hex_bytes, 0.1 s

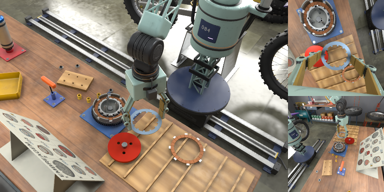R 57 855 636, 6 100 -5, 92 -4 40, 128. Base. Camera 960, 4 75 66, 100 -6 0

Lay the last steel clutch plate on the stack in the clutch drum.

8FE75D7CB81581580A4D5800800800
